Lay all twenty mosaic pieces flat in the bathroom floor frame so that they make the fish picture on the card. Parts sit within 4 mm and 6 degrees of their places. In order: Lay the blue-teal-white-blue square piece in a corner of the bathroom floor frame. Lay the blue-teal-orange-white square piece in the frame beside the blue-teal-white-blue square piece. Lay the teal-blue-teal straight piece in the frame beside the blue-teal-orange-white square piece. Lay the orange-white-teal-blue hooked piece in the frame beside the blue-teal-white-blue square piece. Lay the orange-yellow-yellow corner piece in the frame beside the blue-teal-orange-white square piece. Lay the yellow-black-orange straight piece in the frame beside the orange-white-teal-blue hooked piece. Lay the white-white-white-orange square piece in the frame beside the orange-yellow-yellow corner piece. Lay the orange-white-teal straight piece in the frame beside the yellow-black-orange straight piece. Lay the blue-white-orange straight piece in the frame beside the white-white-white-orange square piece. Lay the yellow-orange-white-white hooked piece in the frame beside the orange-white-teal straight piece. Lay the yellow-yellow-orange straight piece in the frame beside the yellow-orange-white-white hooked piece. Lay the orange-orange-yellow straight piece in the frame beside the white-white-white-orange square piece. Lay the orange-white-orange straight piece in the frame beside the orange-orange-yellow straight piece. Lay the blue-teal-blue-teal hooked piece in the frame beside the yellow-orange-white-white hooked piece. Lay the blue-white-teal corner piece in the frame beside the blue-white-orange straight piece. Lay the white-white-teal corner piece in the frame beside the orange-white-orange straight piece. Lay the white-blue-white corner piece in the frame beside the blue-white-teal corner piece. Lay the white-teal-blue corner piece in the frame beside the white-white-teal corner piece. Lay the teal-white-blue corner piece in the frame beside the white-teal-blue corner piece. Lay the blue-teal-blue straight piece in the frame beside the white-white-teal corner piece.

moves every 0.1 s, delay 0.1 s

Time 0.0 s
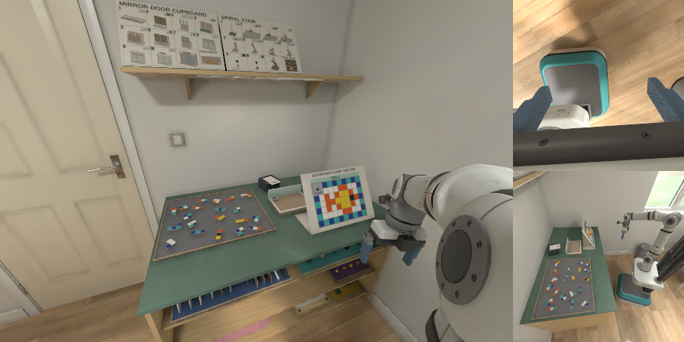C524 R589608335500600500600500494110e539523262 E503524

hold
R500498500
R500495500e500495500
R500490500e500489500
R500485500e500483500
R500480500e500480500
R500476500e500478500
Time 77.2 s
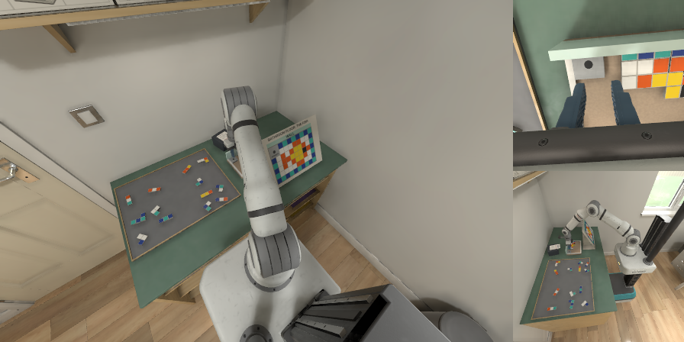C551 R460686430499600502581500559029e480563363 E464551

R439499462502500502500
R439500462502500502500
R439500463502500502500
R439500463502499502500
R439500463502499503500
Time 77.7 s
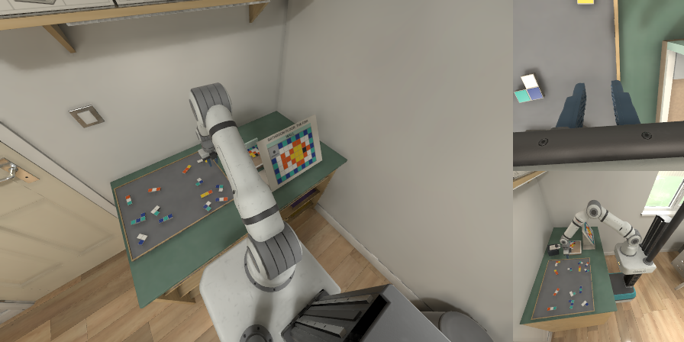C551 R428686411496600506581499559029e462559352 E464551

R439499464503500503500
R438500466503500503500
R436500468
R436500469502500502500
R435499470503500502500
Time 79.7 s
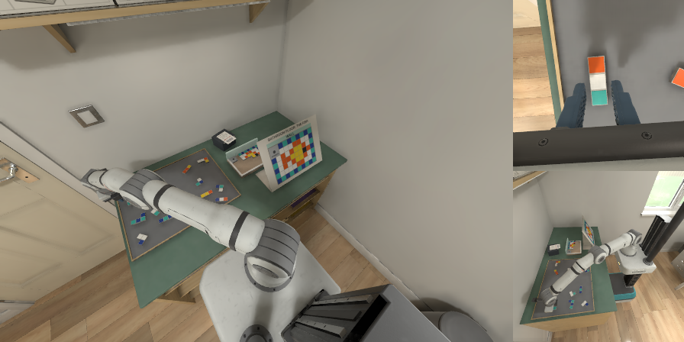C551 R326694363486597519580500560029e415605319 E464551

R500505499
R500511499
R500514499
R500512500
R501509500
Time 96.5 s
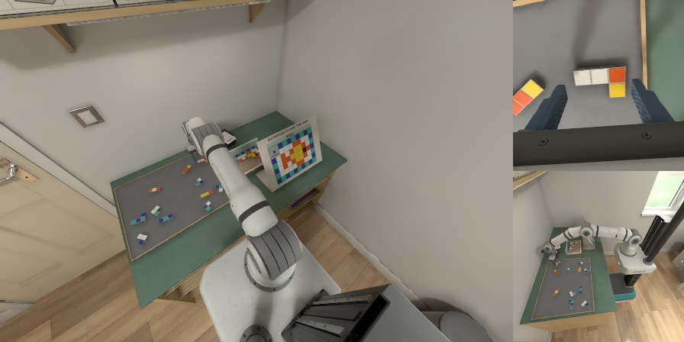C551 R411695435500600500586500552073e455596364 E464551

R501511501500501500500
R501514501
R501513501
R501509500
R500505500
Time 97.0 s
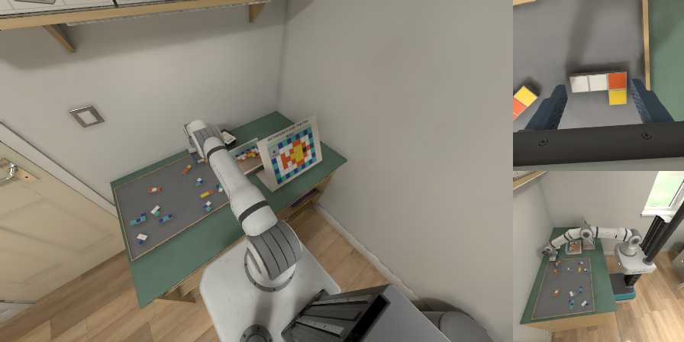C551 R411700436500600500586500551073e455601365 E464551

hold
hold
R500500500500500500489
hold
hold
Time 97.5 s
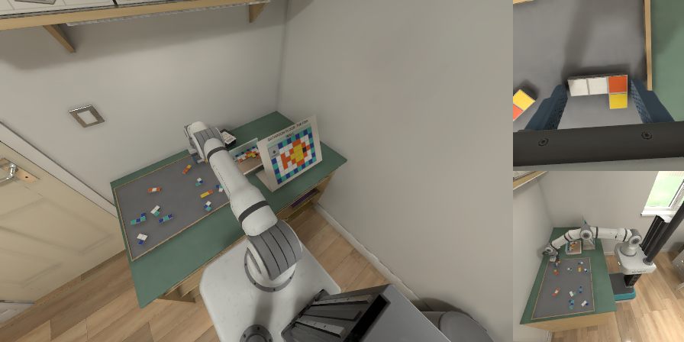C551 R411701436500600500586500551067e455602365 E464551

hold
hold
hold
R503489498500503500500
R509479495500508500500
R525473487500521500500
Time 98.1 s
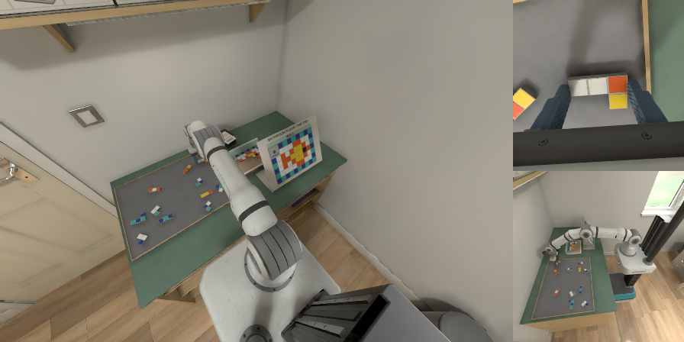C551 R412697435500600500588500547065e456596364 E464551

R542478478500534500500
R552486474500543500500
R553493473500547500500
R550498474499548499500
R547499477499548499500
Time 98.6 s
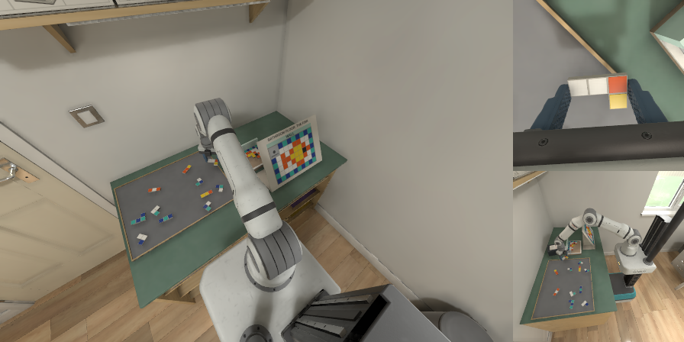C551 R436691423500600500597501476065e467570361 E464551

R547499482500549499500
R547499487500549500500
R548500493500549500500
R548500499499548500500
R547500505499548499500
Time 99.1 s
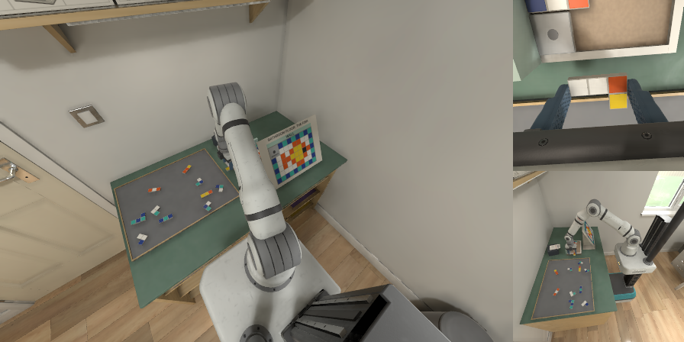C551 R460691417499600500545500411065e480561362 E464551

R547499511500548499500
R547500517500549499500
R547500522500549500500
R548500527500549500500
R549500528500547499500
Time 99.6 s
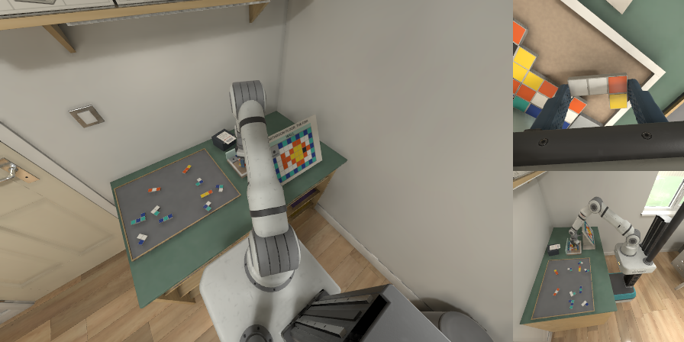C551 R484691426499600500462499408065e494563366 E464551

R548501527500542499500
R543502524500534499500
R531505517500523500500
R519507510501514500500
R508506504
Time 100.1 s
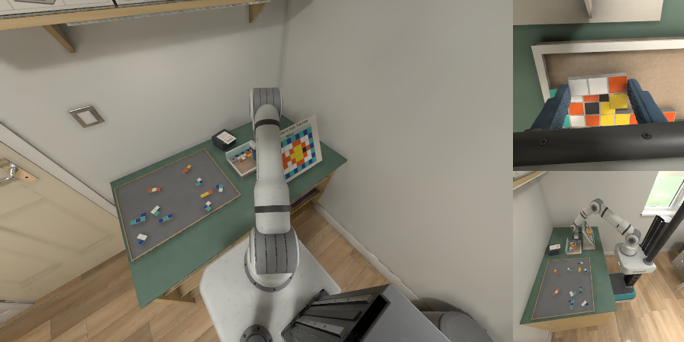C551 R503693436499600500420499440065e505569371 E464551

hold
R500500500500500499500
hold
hold
hold
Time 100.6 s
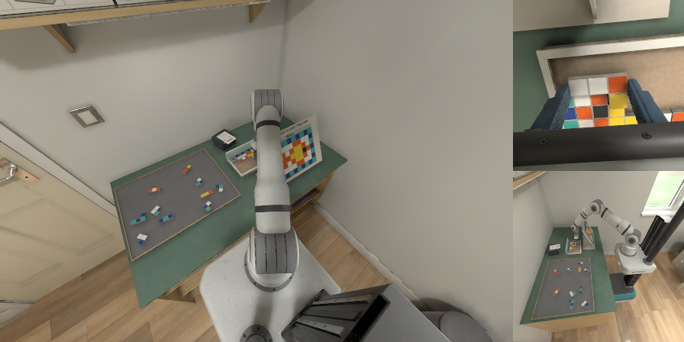C551 R503694437500600500419500441065e505570371 E464551

R500501500
R499502501500499500500
R499503501
R500503500
R500504500
R500504500
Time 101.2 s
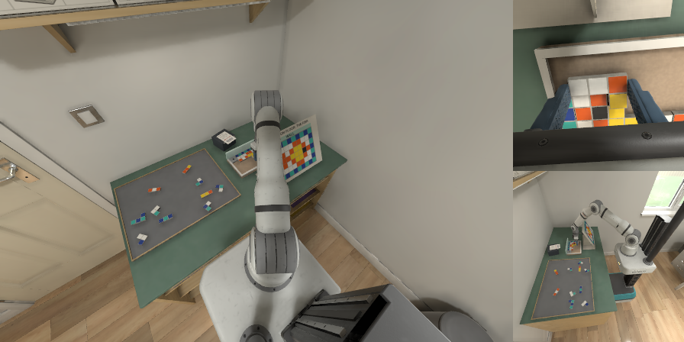C551 R503695437500600500420500441065e505571372 E464551

R500504501
R500502501
R500501500
R500501500
hold
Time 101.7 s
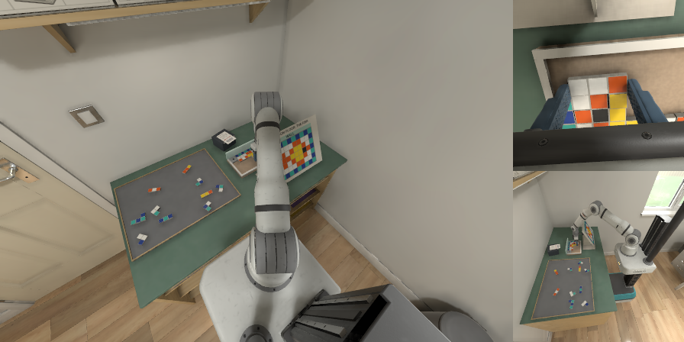C551 R503697437500600500420500441065e505573372 E464551

hold
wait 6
R500500500500500500504
hold
hold
hold
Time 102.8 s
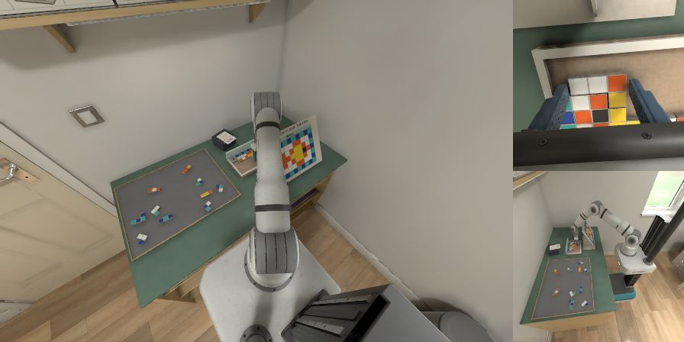C551 R503697438500600500420500441069e505573372 E464551

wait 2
R498488499500497500500
R493477495500492500504
R479472483500479501500
R465476470500466501500
R457484463500457500500
R456492462500453500500
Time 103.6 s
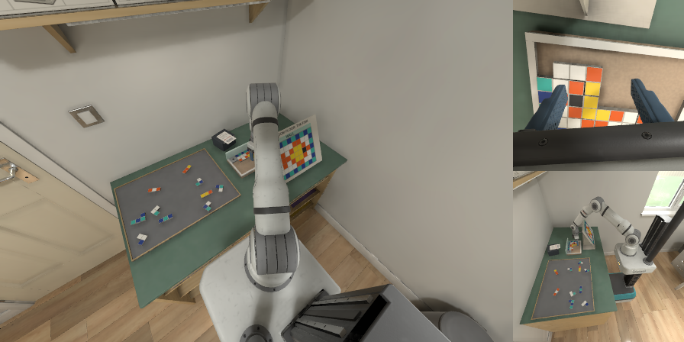C551 R493687429500600501445500417073e498559365 E464551

R458498463499451500500
R460499466499451500500
R462499467499451500500
R463500467499452501500
R463500468500452501500
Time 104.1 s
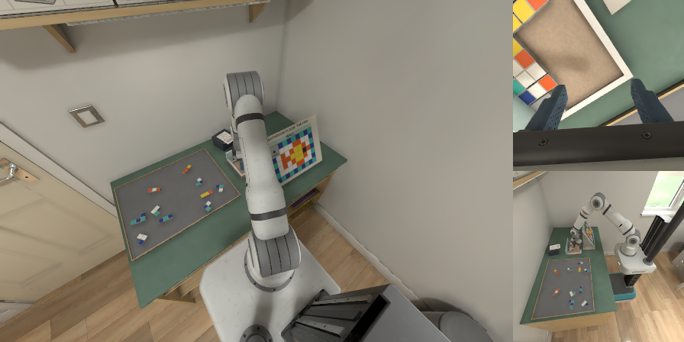C551 R472686411501600500528500404073e486552357 E464551

R463500468500451500500
R463499468500451500500
R463499468499451500500
R463500467499452501500
R461500466499451500500
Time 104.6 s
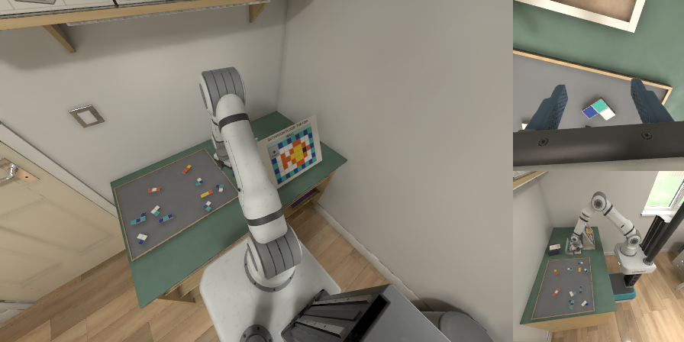C551 R453686395500600500591500458073e473548349 E464551

R459502464499451500500
R457504463500452500500
R460511465500458501500
R466517470499465501500
R479520481499477500500
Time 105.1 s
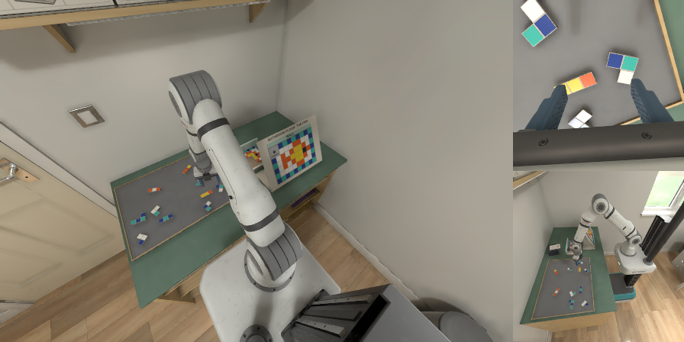C551 R433689377500600501593500537073e459550342 E464551

R490519492500487500500
R498512498500494501500
hold
hold
hold
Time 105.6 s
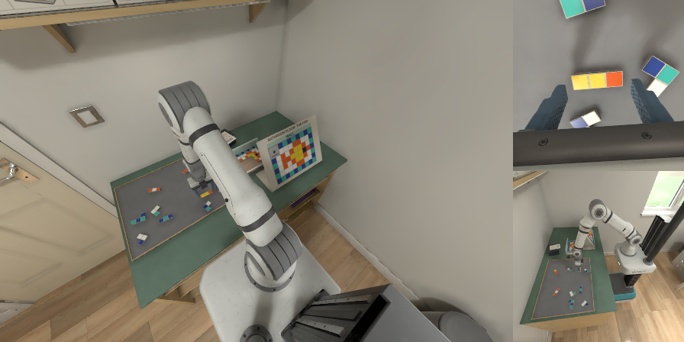C551 R429695374500600500585500553073e455553342 E464551

hold
R499505500
R499511499
R499514499
R500513500
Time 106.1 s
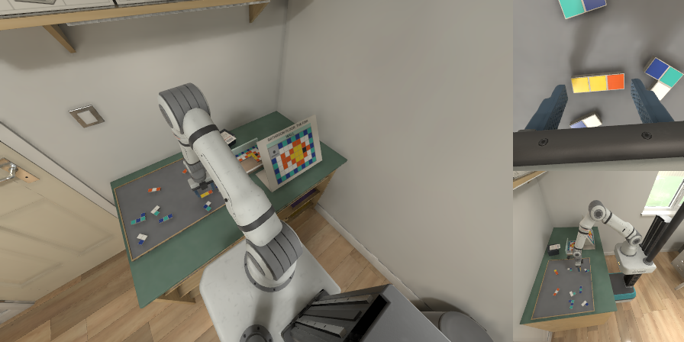C551 R428699374500600500585500553073e454556344 E464551

R500509500
R500506499
hold
hold
hold
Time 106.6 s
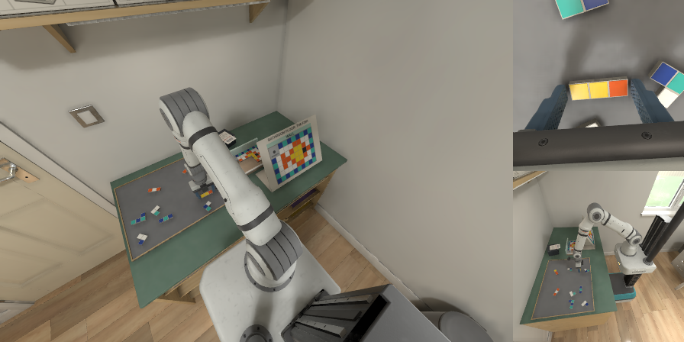C551 R428701373500600500585500553073e453558345 E464551

R500500500500500500489
hold
hold
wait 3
R503488503500501500500
R508478508500504500500
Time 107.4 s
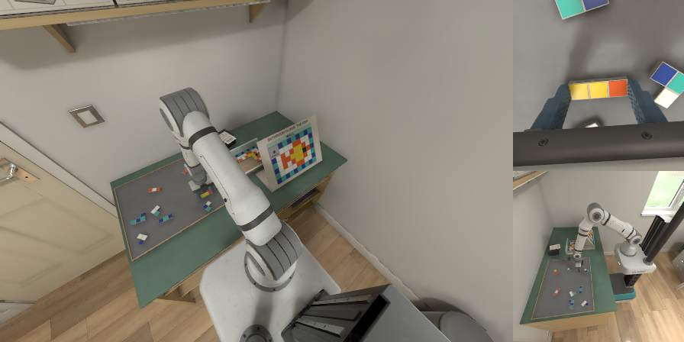C551 R428701373500600500585500553065e454557344 E464551

R523474522500513500500
R538480535500522500500
R547488546500530500500
R551494549500535500500
R552499550500539499500
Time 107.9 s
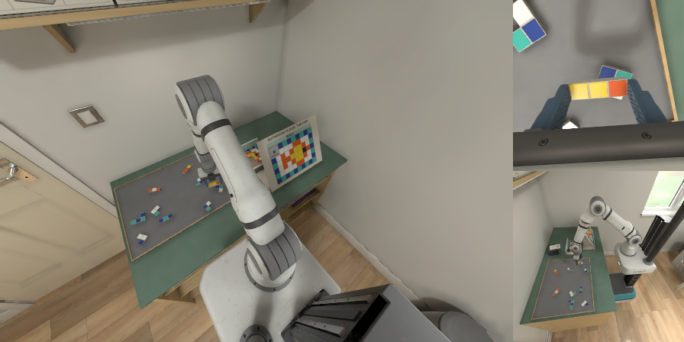C551 R444692389499600500598501521065e469552351 E464551

R552500550500540499500
R552500550500541499500
R552500550500541499500
R552500550501539499500
R551500549501536500500
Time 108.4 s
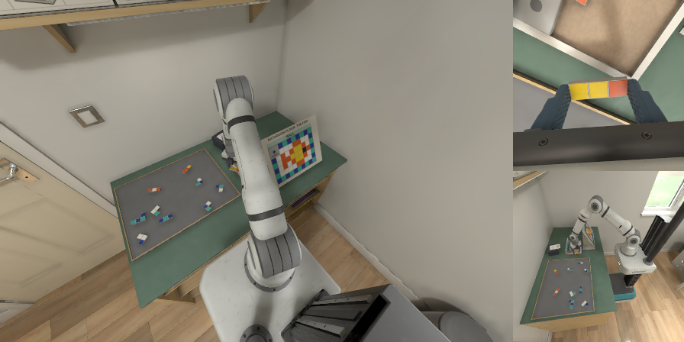C551 R471691414500600499588500452065e487559363 E464551

R547501544501529500500
R540502537500523500500
R527505526500515499500
R516507516501508499500
R507505507501503499500
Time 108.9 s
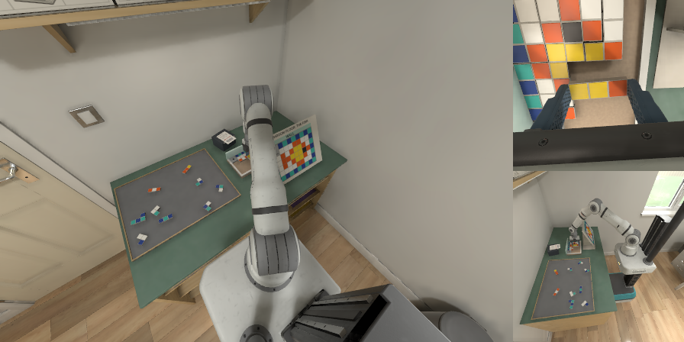C551 R491693433500600499560499420065e498568370 E464551

hold
R500500500
hold
hold
R499501500
R499502499
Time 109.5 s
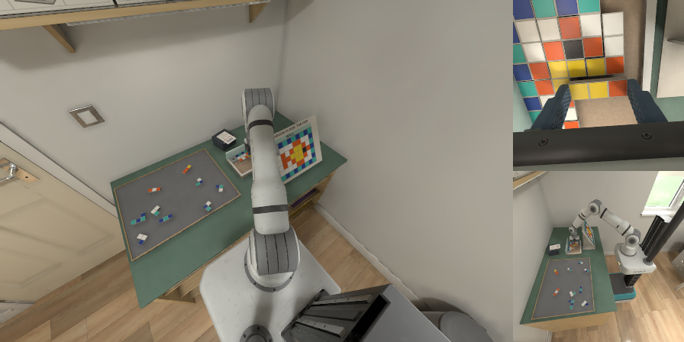C551 R492694434500600500559500419065e498569370 E464551

R500503499
R500504499
R500504500
R500504500
R501503501
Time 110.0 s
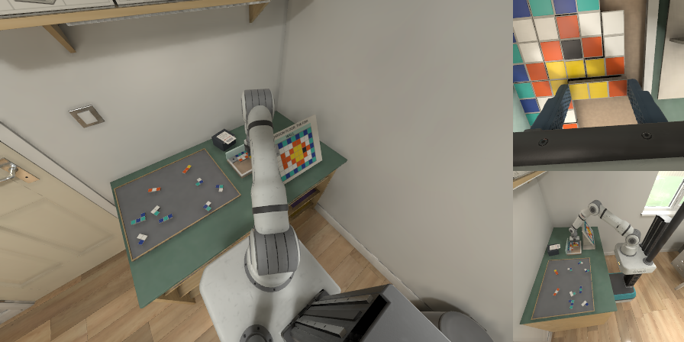C551 R492696434500600500559500419065e498570371 E464551

R501502501
R501502502
hold
hold
hold
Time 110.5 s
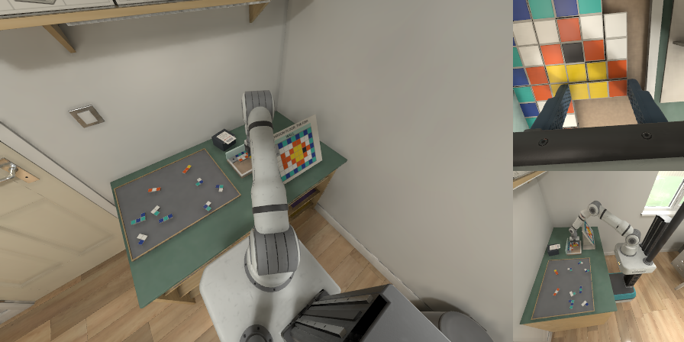C551 R492697435500600500559500419065e498571371 E464551

hold
hold
hold
hold
hold
R500500500500500500504
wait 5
R498489499
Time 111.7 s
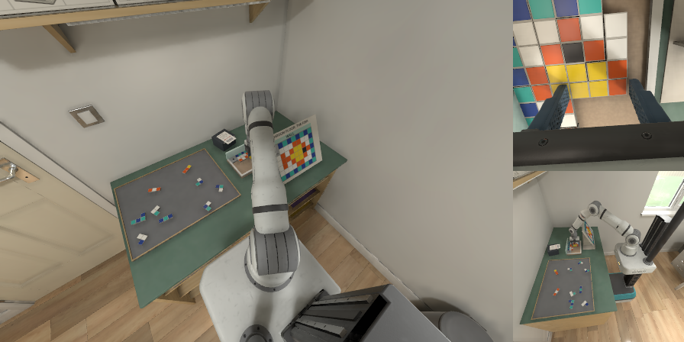C551 R492697435500600500559500419069e498571371 E464551

R493478497500499500460
R477472490500497500500
R459475482500494500500
R445484476500492500500
R439492474500491500500
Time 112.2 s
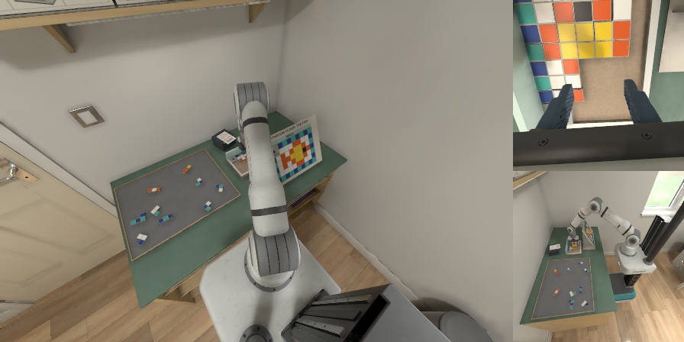C551 R477686428500600500565500424048e490561365 E464551

R437498474499490500500
R436499476499489500500
R435500479500489501500
R434500483500489501500
R433500488500489501500
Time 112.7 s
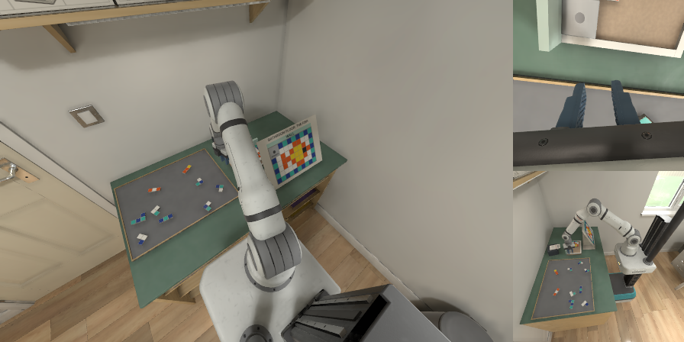C551 R444686417500600500578500437029e472561358 E464551

R433500493500489500500
R432500498500489500500
R432500502500489500500
R433502504500490501500
R435505504500491501500
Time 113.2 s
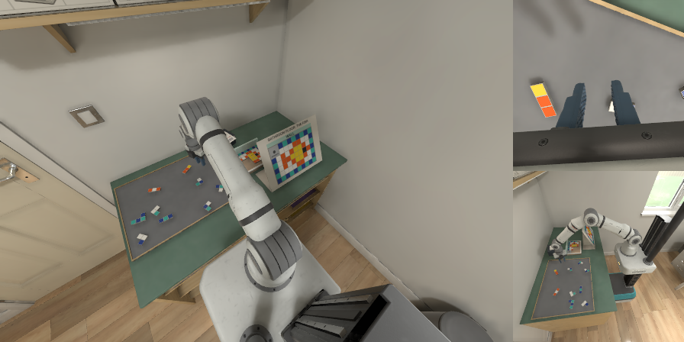C551 R410686416501600500588499453029e454573355 E464551

R444511503500492501500
R455517503500494501500
R473520502500496501500
R488518502
R497511501
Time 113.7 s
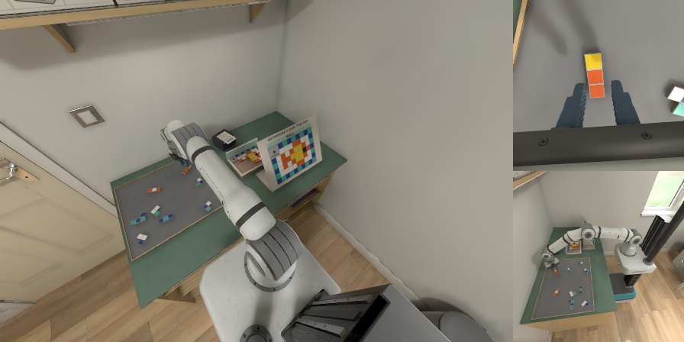C551 R390694417500600500592500462029e444592355 E464551

R500504500
hold
hold
hold
hold
R500505500
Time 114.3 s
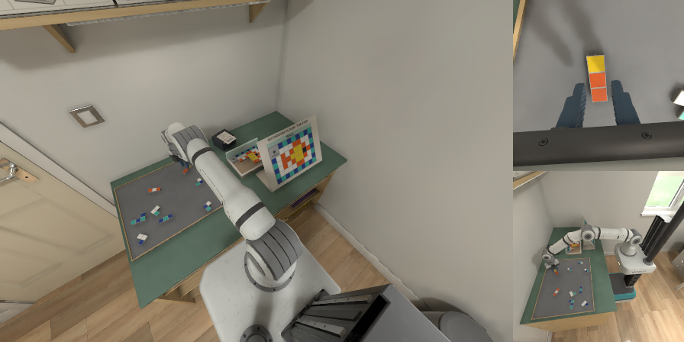C551 R390695418500600500592500462029e444593355 E464551

R500511500
R500515500
R499513501
R500509500
R500506500
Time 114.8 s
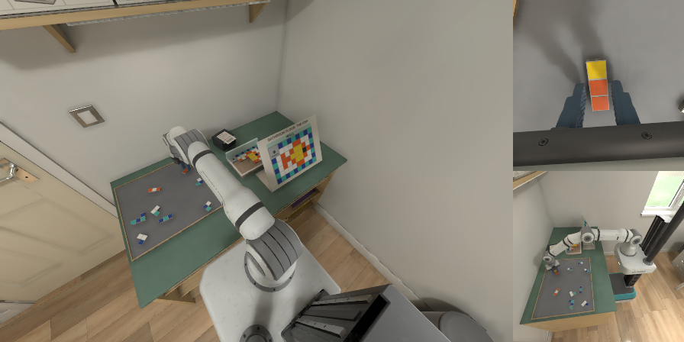C551 R390701418500600500592500462029e443598356 E464551

hold
hold
hold
R500499500500500500489
hold
hold
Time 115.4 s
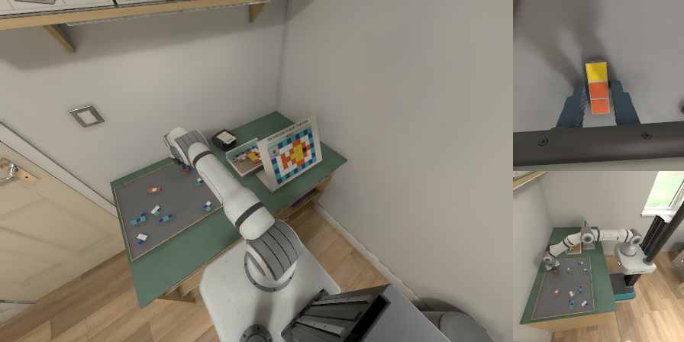C551 R390701418500600500592500462026e443599356 E464551

hold
hold
hold
R503490499
R509480500500501500500
R526474501500504500500
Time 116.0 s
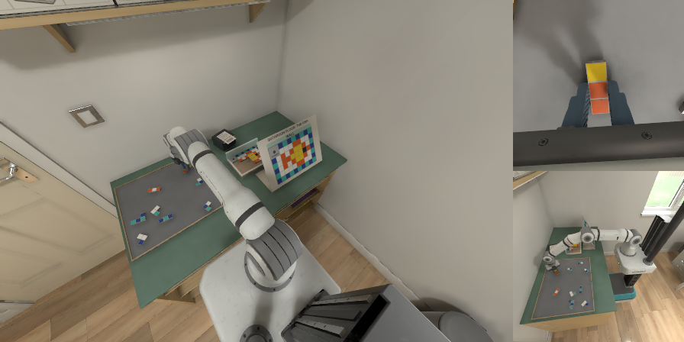C551 R391698418500600500592500461021e444594356 E464551

R545478501500507499500
R559486502500509500500
R564493501500510500500
R566497502499512500500
R566498504499513499500
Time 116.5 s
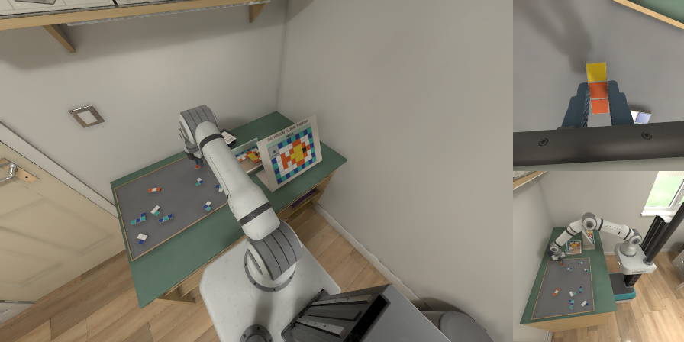C551 R419691419499600500585501447021e458574358 E464551

R567499508500513499500
R566500510500513499500
R565500513500513500500
R564500515500512500500
R564500517500512499500
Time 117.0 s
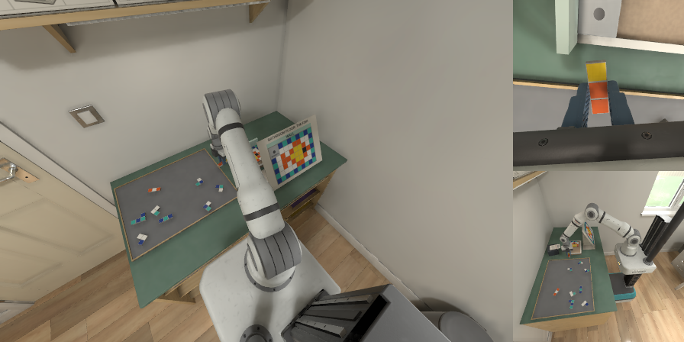C551 R453691424499600500571500429021e476566364 E464551

R562499518500511499500
R554501516500509499500
R545502513500506500500
R531505509500504500500
R518507506
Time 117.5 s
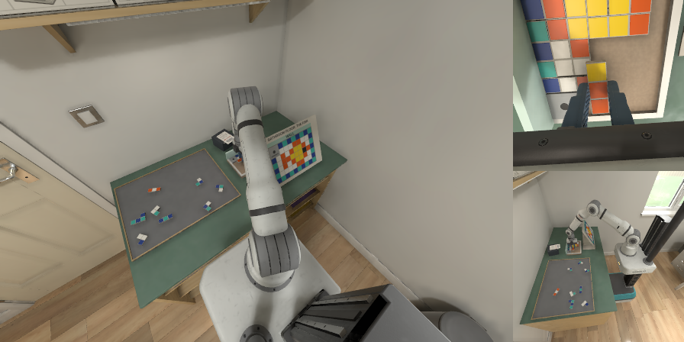C551 R478692431499600500560500420021e491567368 E464551

R507506503
hold
hold
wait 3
R500501499500501500500
R500502499
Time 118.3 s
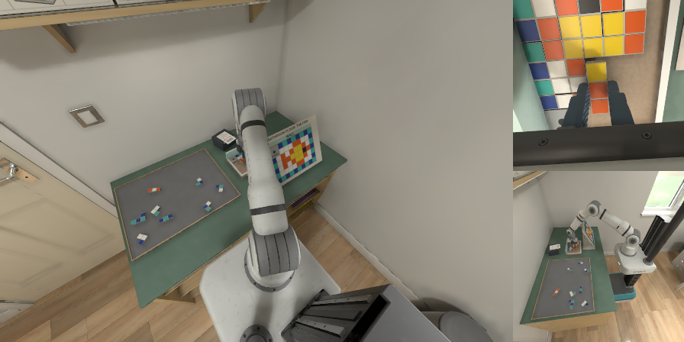C551 R480694432500600500559500420021e492569369 E464551

R500503499
R500503500
R500503500
R500503500
R500503501
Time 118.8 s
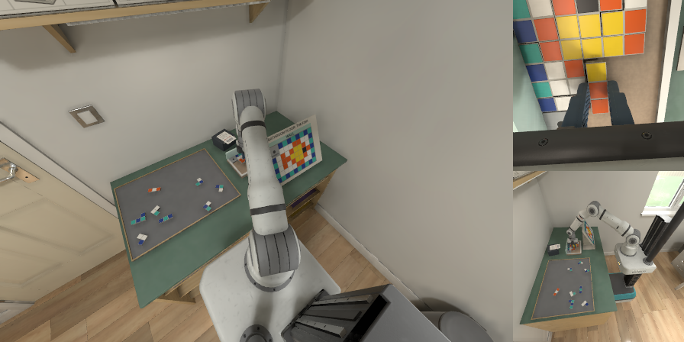C551 R480696432500600500559500419021e492570369 E464551

R501503502
hold
R501501501
hold
hold
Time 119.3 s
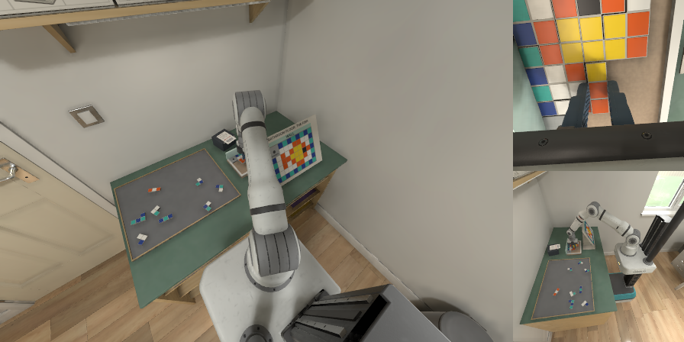C551 R480697433500600500559500419021e492571370 E464551

hold
R500500500500500500510
R500500500500500500504
hold
hold
hold
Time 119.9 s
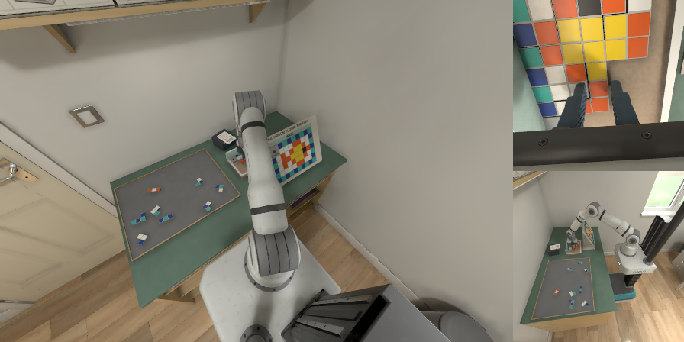C551 R480697433500600500559500419025e492571370 E464551

hold
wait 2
R498489498500499500500
R492478496500498500500
R475472490500495500500
R457475482500491500500
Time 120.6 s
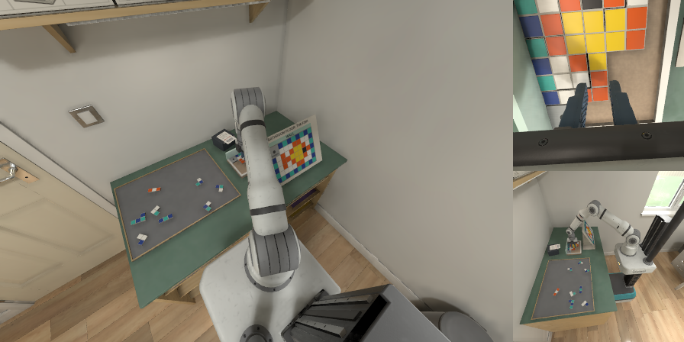C551 R476690431500600500561500421025e489566367 E464551

R443483477500488500500
R438492474500486500500
R436498473500485500500
R436500473500484500540
R435499473500483500540
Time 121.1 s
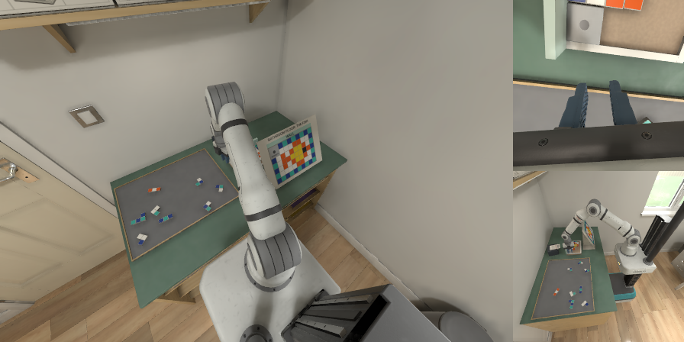C551 R445686418500600500579500438025e472561359 E464551

R436500473500482500540
R436500474499482501540
R436500473499482501535
R436500474500482501500
R436500473500481500500
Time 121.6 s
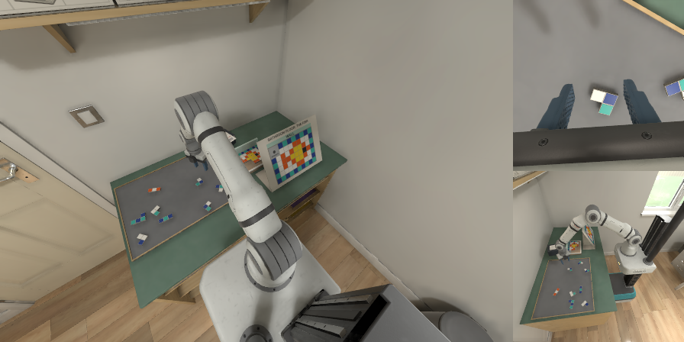C551 R412686405500600500594500466065e454565350 E464551

R435500473500481500500
R435500473500482500500
R436500473500483501500
R436500473500484501500
R437502474500485501500
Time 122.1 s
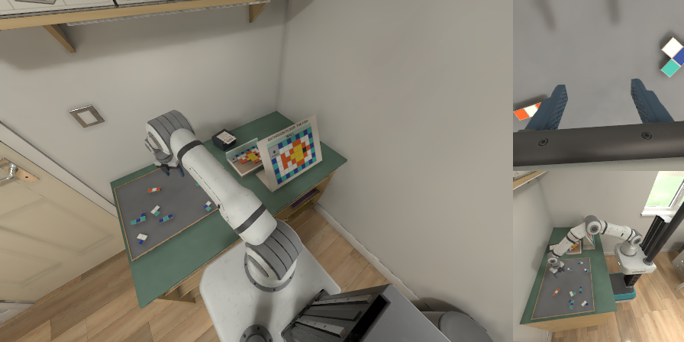C551 R379686391500600500600500497073e437575341 E464551

R438505475500486500500
R446511478500489500500
R457517482500491501500
R475520489500494501500
R489519495
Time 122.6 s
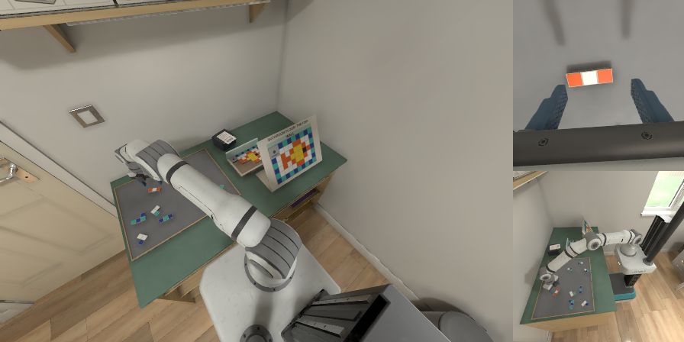C551 R355692381501600500599499516073e425595335 E464551

R497512499500499501500
hold
hold
hold
hold
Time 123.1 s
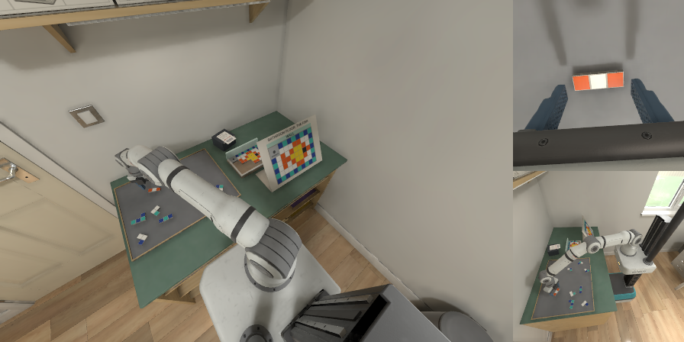C551 R354695381500600500599500517073e425597335 E464551

R500505499
R500511499
R500514499
R500513499
R500508500500500500500
R500506500
